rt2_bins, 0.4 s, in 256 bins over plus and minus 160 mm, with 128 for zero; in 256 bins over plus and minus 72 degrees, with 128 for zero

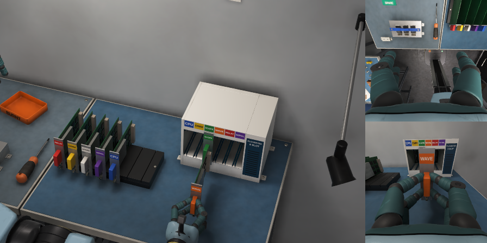R 491 -406 972, 100 1 0, 1 -100 -1, 5, tips 19 -9 130, 19 12 131, -19 12 130, -19 -9 130. L 516 195 1268, 0 0 -100, 0 -100 0, 112, tips 19 66 131, 19 -66 131, -19 -66 131, -19 66 131. Base. Camera -525 -669 2197, 72 21 -66, 30 -95 2

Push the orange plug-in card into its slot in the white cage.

0 142 126 128 128 128 128 255 128 128 128 128 128 128 128 128 128 128 128 128 128 128 128 128 128 128 0 128 128 128 128 128 128 128 128 128 128 128 128 128 128 128
